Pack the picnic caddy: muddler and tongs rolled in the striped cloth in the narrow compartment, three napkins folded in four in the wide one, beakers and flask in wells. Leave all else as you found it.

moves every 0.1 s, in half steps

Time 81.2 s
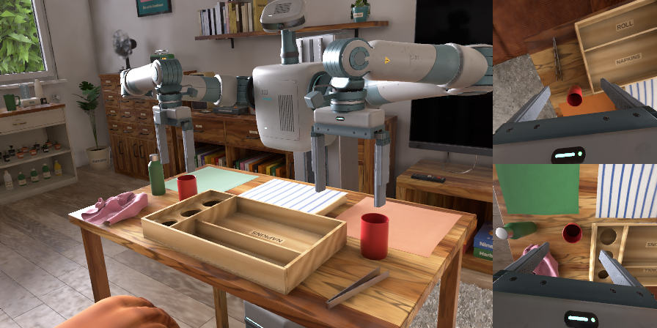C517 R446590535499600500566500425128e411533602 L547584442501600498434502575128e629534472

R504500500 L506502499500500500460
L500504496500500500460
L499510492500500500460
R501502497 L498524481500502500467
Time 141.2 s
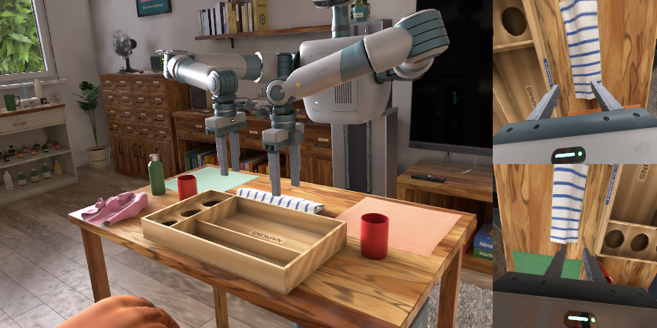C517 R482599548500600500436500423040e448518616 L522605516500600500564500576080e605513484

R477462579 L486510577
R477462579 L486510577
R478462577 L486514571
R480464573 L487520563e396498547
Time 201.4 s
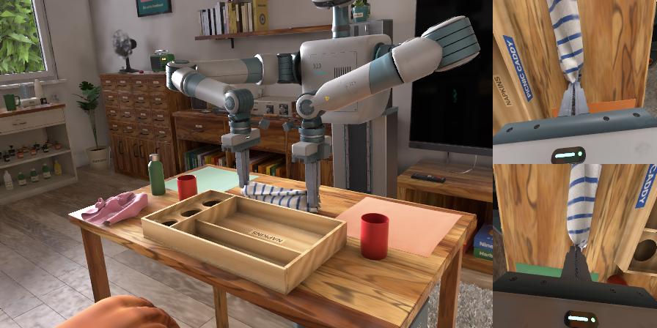C517 R493615555500600500435500424003e449528615 L541615515500600500565500576003e621519481

hold
hold
R503504497 L503504497
R503506497500498500500 L503506497
R503512497 L503512497
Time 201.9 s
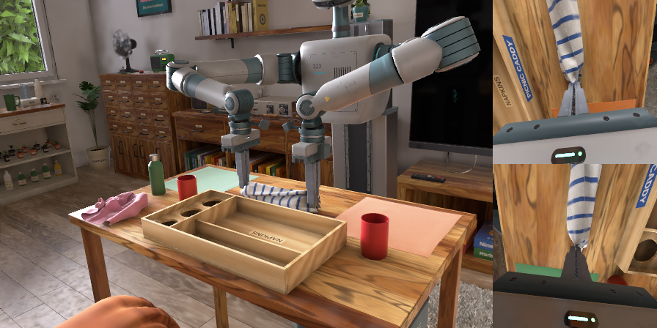C517 R493616555500600500436500424003e449528615 L541616515500600500565500576003e621519480

R502518499 L503518497
R502522499 L502524499500498500500
R502522499 L500524497
R502518499 L502520499
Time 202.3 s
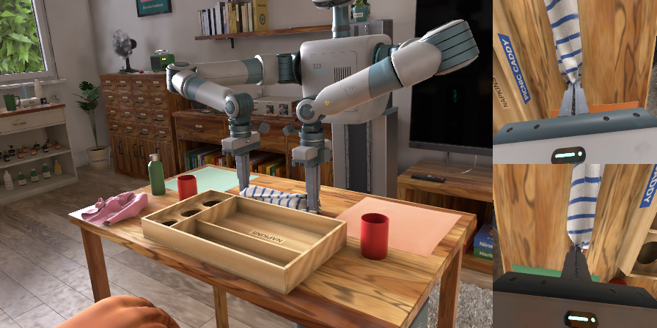C517 R492619555500600500436500423003e449530615 L540619515500600500564500577003e620521480

R504514499 L503514497
hold
hold
R502502499
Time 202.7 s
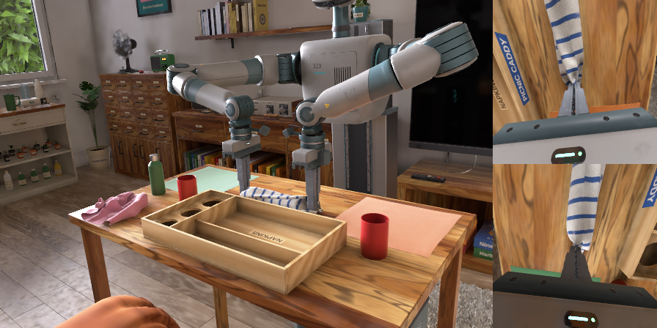C517 R493620555500600500436500423003e449531615 L540620515500600500564500577003e620522480

hold
hold
R502502499500500500537 L503504497500500500537
hold
hold
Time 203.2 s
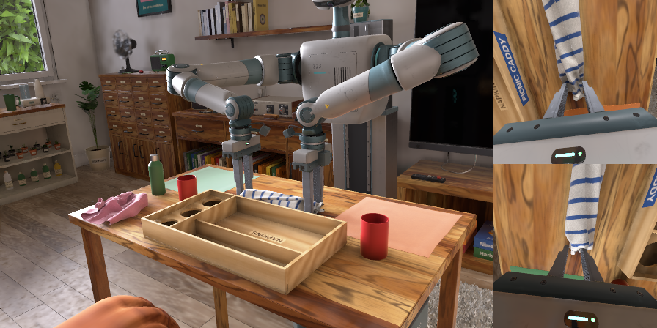C517 R493620555500600500436500423040e449531615 L541620515500600500564500577040e620522480

hold
hold
hold
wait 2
R502498499e474494556 L502500499
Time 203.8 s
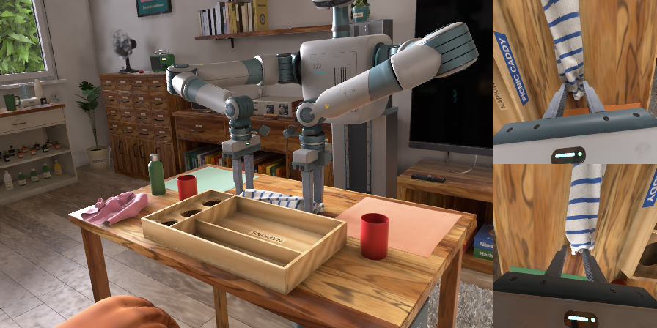C517 R493620555500600500436500423040e449531615 L541620515500600500564500577040e620522480

R502494499 L503494497
R502482499 L503484497
R501472502 L505474496
R503458500 L502460499
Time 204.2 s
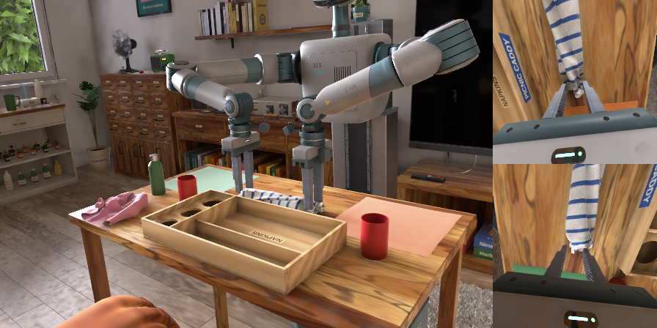C517 R492617555500600500436500423040e449529615 L541617515500600500564500577040e620520480

R504450499 L498452501
R510446494 L491446508
R516446492 L484446516
R521448488 L478448521e411450528
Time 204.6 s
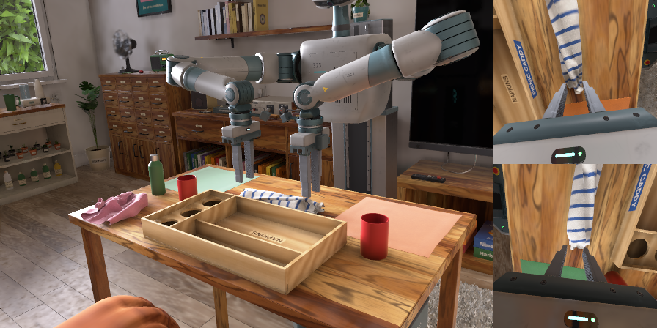C517 R494608554500600500436500423040e450524615 L539608516500600500564500577040e621516481

R524450485 L475450523
R524458485 L477458522
R520464486 L480464520
R515476490 L487476513
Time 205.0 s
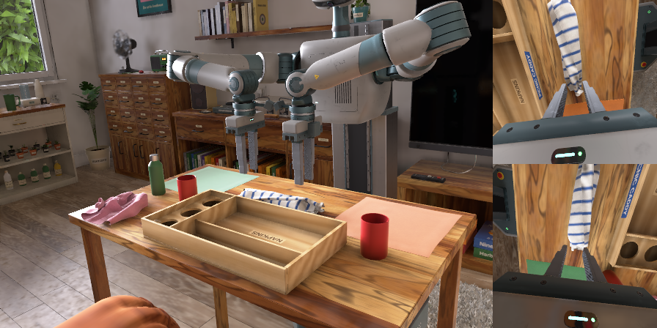C517 R497601552500600500436500423040e452520612 L535601520500600500564500577040e617510483

R509484492 L492486506
hold
hold
hold
hold
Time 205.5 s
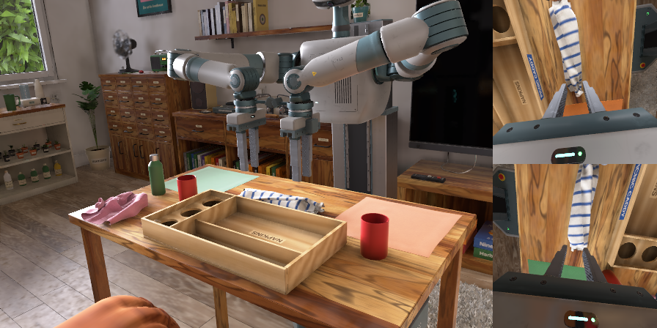C517 R498599552500600500436500423040e452518611 L534599521500600500564500577040e615509483

L505504496500500500492
L506508495
L514516491
L521526488
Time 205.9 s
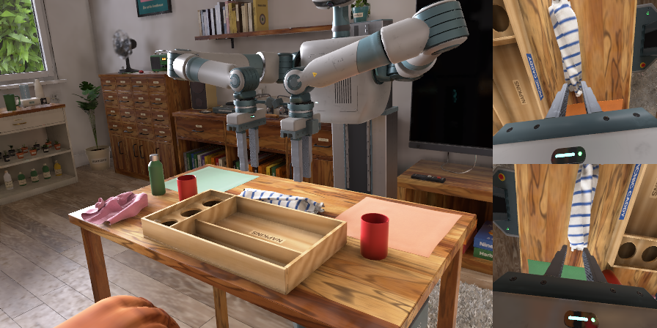C517 R498599552500600500436500423040e452518612 L534600521500600500564500577032e616510483

L529536481
L535546479
L533552477
L530556480
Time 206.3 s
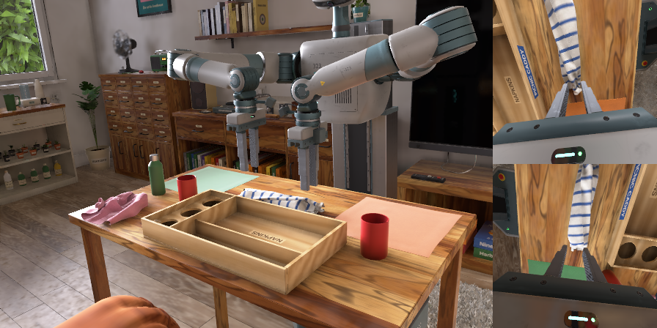C517 R498599552500600500436500423040e452518612 L539607518500600500564500577032e620514481

L521554485e442514509
L514548491
L506534495
L505524496
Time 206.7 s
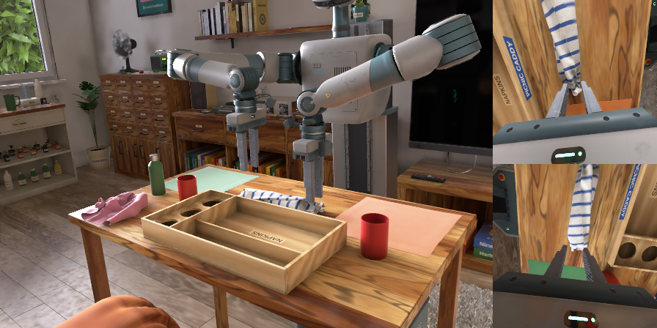C517 R498599552500600500436500423040e452518612 L542614516500600500564500577032e621518481

hold
hold
hold
L502502499
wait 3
L503504497
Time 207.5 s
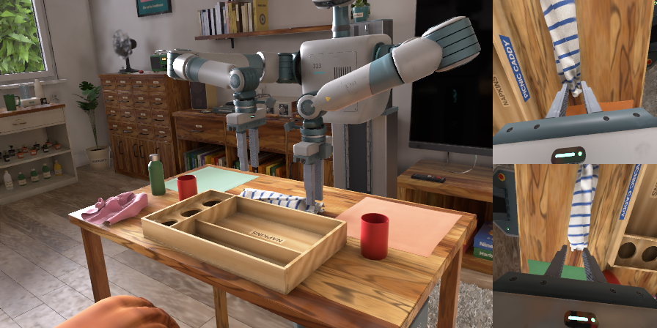C517 R498599552500600500436500423040e452518612 L542616516500600500564500577032e621519480

L503506497
L503512497
L502518499
L502518499
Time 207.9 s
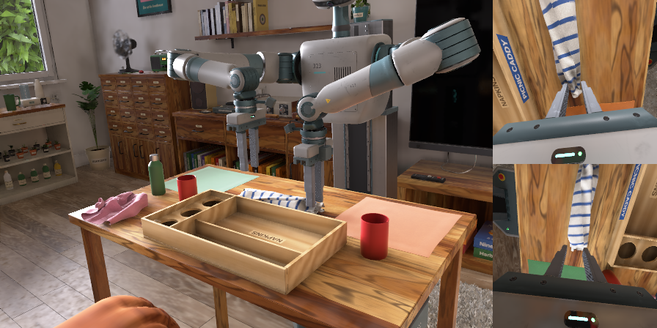C517 R498599552500600500436500423040e452518612 L542617516500600500564500577032e621519480

L502514499
hold
L503506497
hold
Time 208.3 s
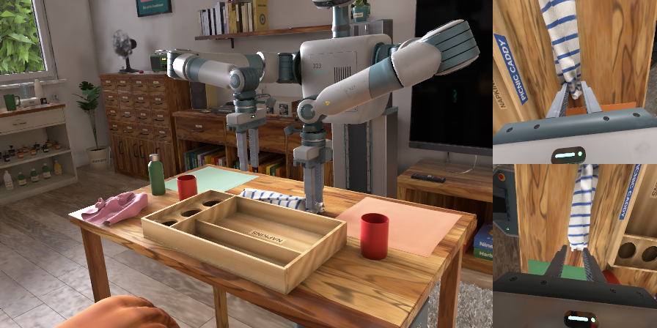C517 R498599552500600500436500423040e452518612 L542618516500600500564500577032e620520480

hold
hold
L503502497500500500497
hold
L502502499500500500497
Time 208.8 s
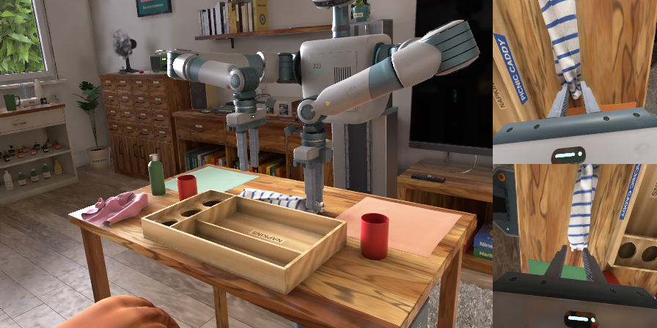C517 R498599552500600500436500423040e452518612 L542619516500600500564500577029e620521480

L502502499
L502502499500500500497
hold
L503502497500500500497
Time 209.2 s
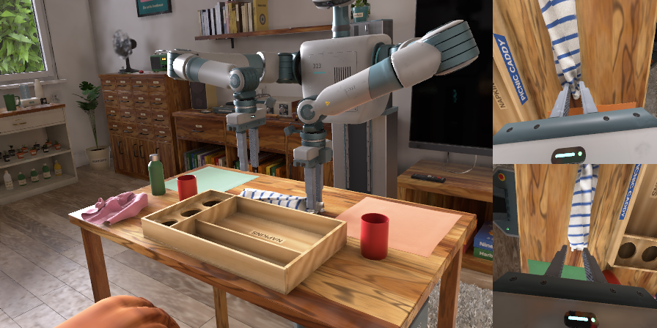C517 R498599552500600500436500423040e452518612 L542619516500600500564500577023e620520480

hold
L503502497500500500497
hold
L502502499500500500497
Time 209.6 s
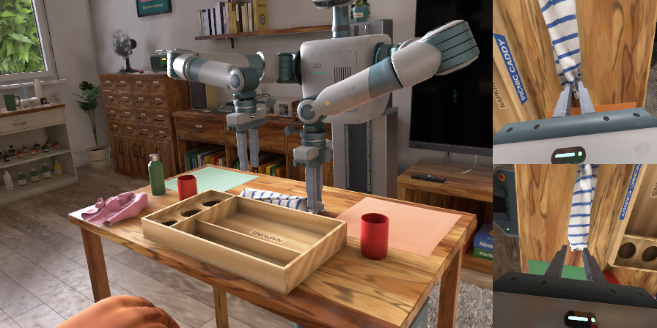C517 R498599552500600500436500423040e452518612 L542619516500600500564500577017e620520480

hold
L502502499500500500497
hold
L503502497500500500497
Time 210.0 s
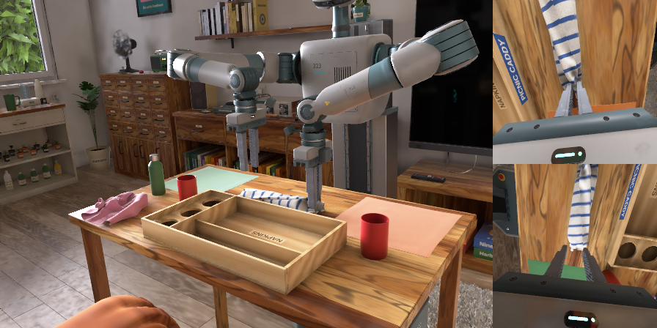C517 R498599552500600500436500423040e452518612 L542618516500600500564500577011e620520480

hold
hold
hold
L502502499500500500497
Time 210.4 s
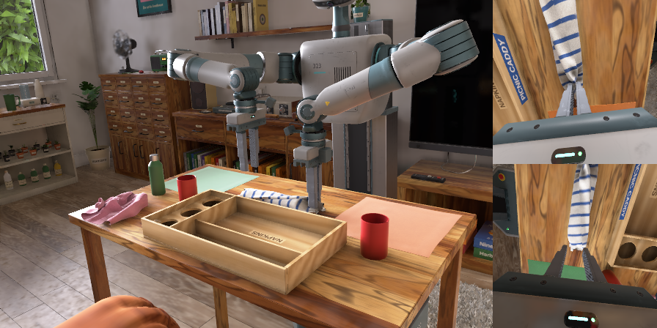C517 R498599552500600500436500423040e452518612 L542618516500600500564500577006e620520480

L502500499
L503494500
L504490502
L507484505
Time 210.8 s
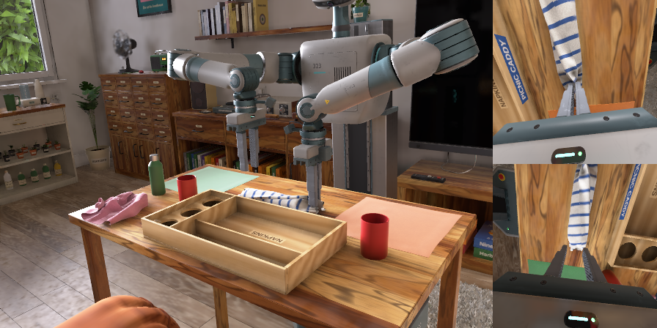C517 R498599552500600500436500423040e452518612 L542617517501600500564500577006e620520480

L506480508
L508476509
L510476512
L513480515
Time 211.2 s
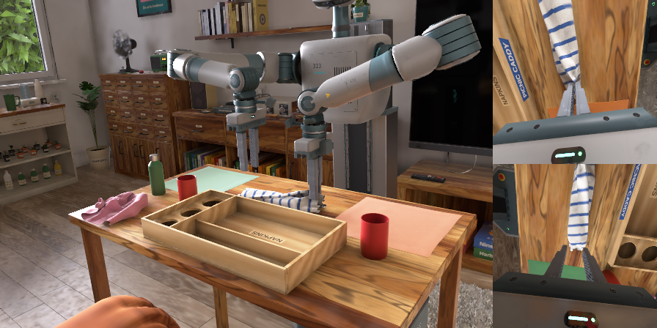C517 R498599552500600500436500423040e452518612 L543613519500600500564500577006e621518481

L514482517
L515484518
L515486518e438470516
L514488517
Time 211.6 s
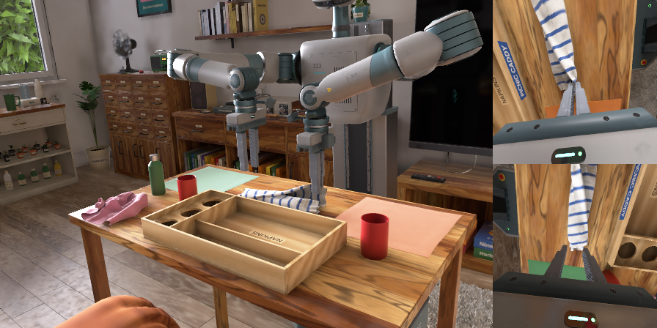C517 R498599552500600500436500423040e452518612 L545610522500600499564500577006e622516481

L512492514
L508494509
L507498505
hold
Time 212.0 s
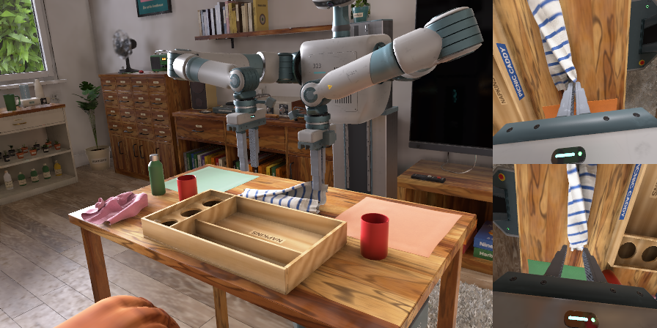C517 R498599552500600500436500423040e452518612 L546609524501600500564500577006e622514481

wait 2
L502502499
L504500502
L506498508
L510496515
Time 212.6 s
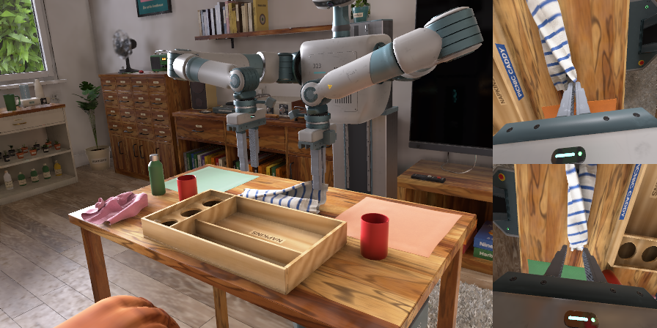C517 R498599552500600500436500423040e452518612 L546609525501600500564500577006e622514481

L512494524
L513492531
L514492535
L514492535
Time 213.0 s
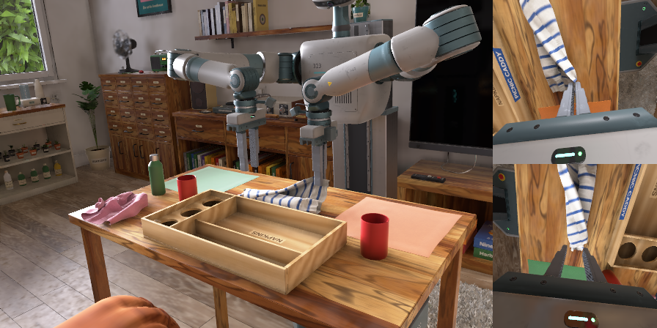C517 R498599552500600500436500423040e452518612 L548607530500600499564500577006e621513481

L517496536
L515500534
L518506534
L517510533e413486521
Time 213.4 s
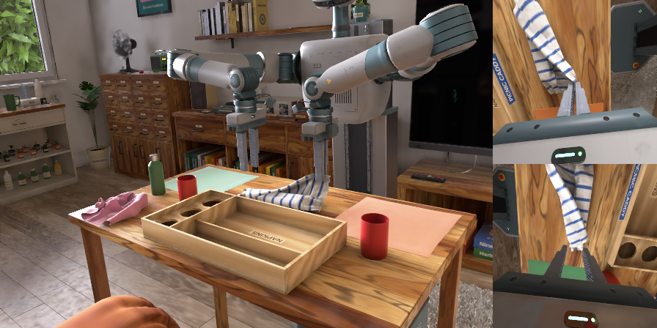C517 R498599552500600500436500423040e452518612 L550606536500600499564500577006e619512482

L516512531e413486521
L513512525e416482521
Re471502556 L510508518501500502500e421484521
L508506509e426488520
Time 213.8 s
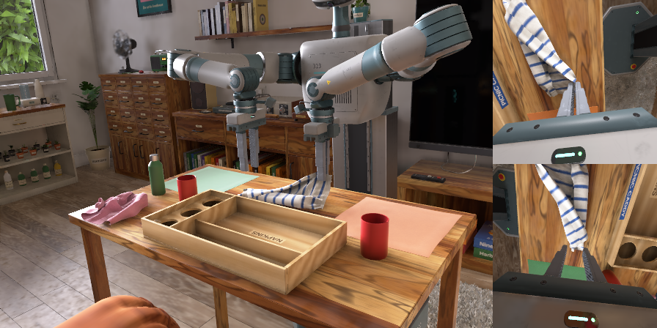C517 R498599552500600500436500423040e452518611 L552608541500600500564500577006e617512482

hold
hold
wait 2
L502504496
L505506496
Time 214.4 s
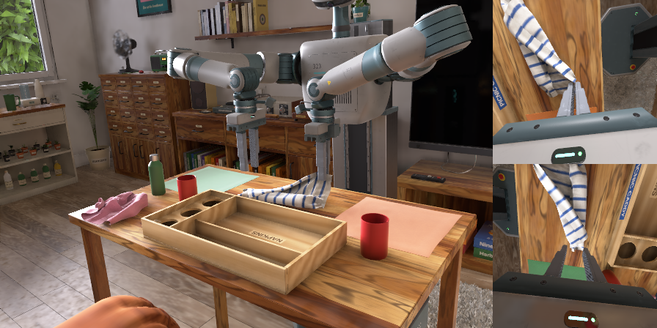C517 R498599552500600500436500423040e452517611 L552608542500600500564500577006e617512482

L509512498
L512516498
L516522500
L520528499
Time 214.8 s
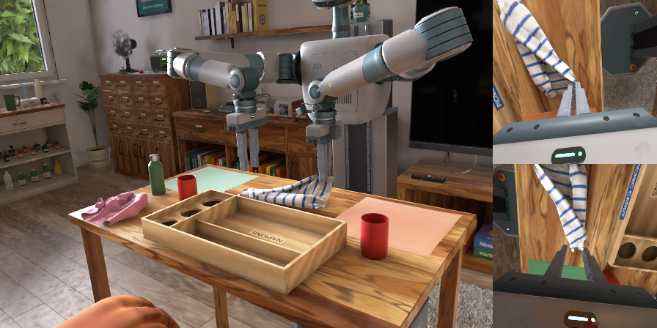C517 R498599552500600500436500423040e452517611 L554610542500600500564500577006e617514482

L524532501
L524534501
L523534502
L520534502
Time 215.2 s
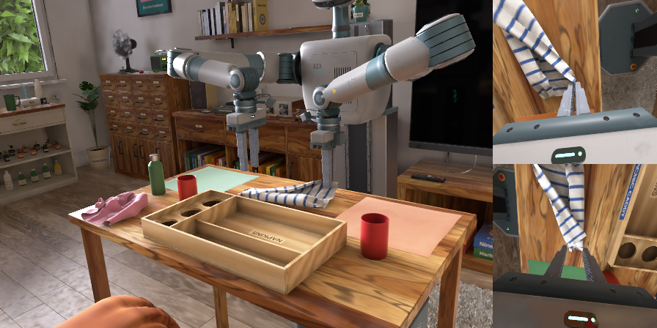C517 R498599552500600500436500423040e452517611 L557615543500600500564500577006e618517481

L517532501
L513528500
L509520498
L507514496
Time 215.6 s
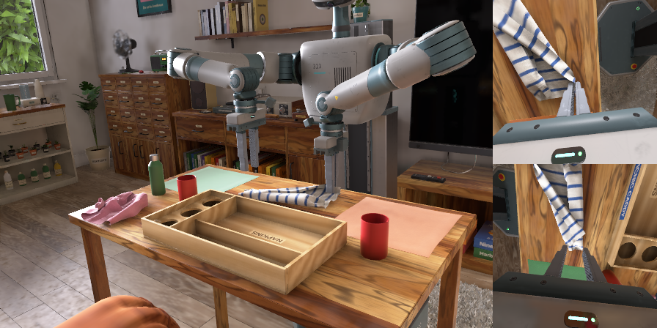C517 R498599552500600500436500423040e452517611 L559619543500600500564500577006e618521481

L506508498
hold
hold
hold
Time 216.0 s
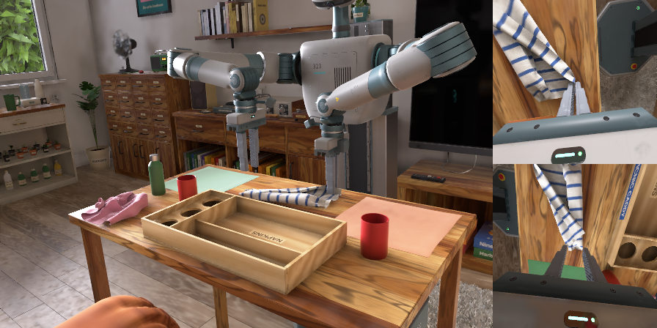C517 R498599552500600500436500423040e452517611 L559620543500600500564500577006e618521481

L502504496500500500529
hold
hold
hold
hold
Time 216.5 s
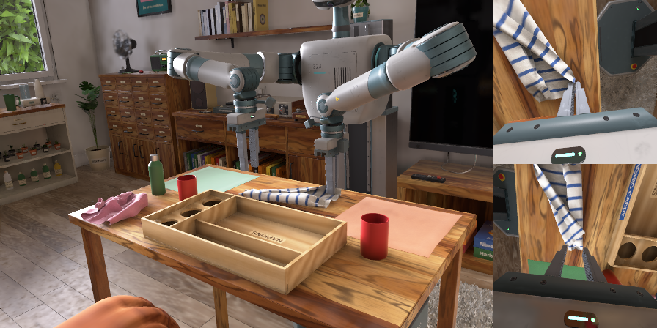C517 R498599552500600500436500423040e452517611 L559620543500600500564500577006e618522481

hold
hold
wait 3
R504502499 L503500497
R510502499 L505496496
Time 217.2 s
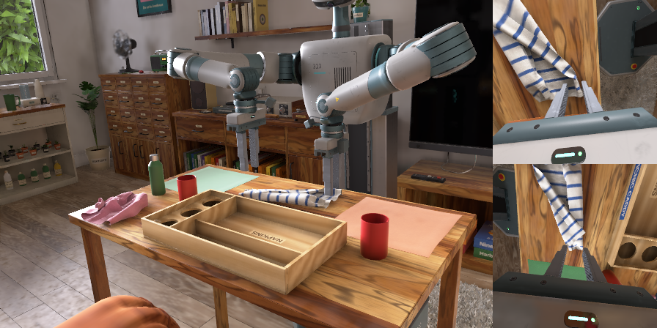C517 R498599552500600500436500423040e452517611 L559620543500600500564500577035e618522481

R521502503 L509490498
R532502504 L512482495
R544504505 L518470493
R549506506 L518460487
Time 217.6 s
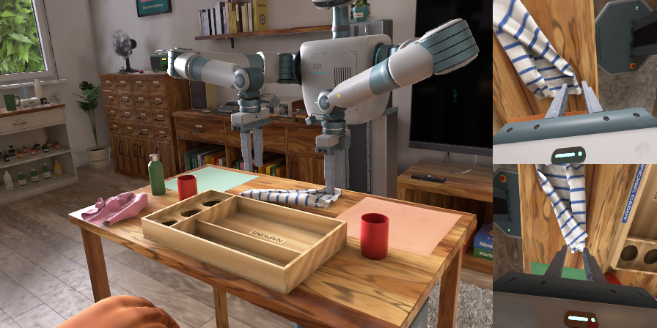C517 R502599553500600500436500423040e453517610 L561617543500600500564500577035e620520480

R549508503 L520452480e460440518
R545510501 L519450476
R538512499 L515454474
R530512498 L514460476
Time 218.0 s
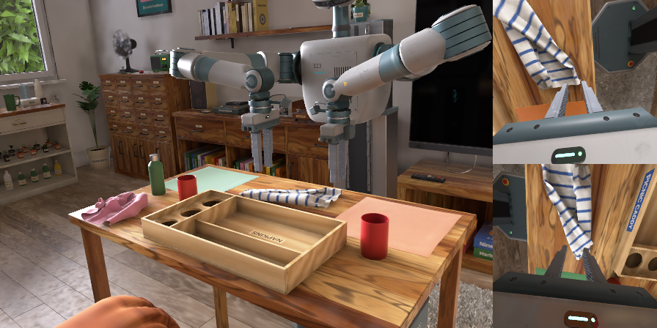C517 R509601553500600500436500423040e456518605 L563608541500600500564500577035e627513481

R522510498 L509474479
L506484485
R507504499 L504494492
R504502499
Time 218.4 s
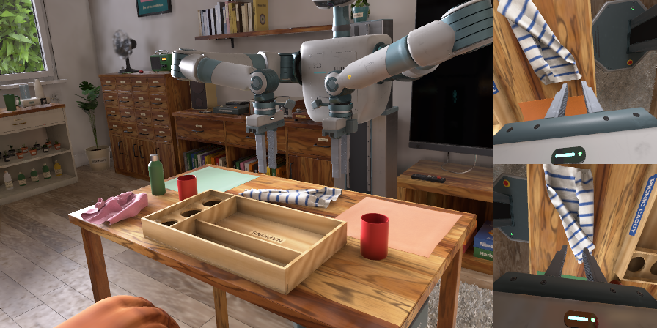C517 R512602553500600500436500423040e457519604 L564604538500600500564500577035e631510481

hold
hold
R505502496500498500496 L503502495
R507504496500494500500 L505502491
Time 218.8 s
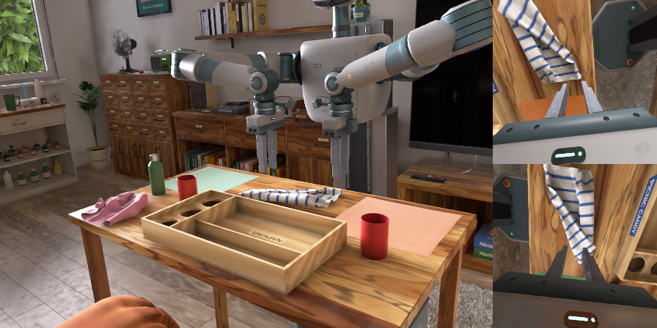C517 R512602553500600500436500423036e457519603 L564604538500600500564500577035e631510481

R516508494500486500500 L510500487
R524512491500478500500 L515500480
R534516487500468500500 L521498472
R540518485500460500500 L524496467
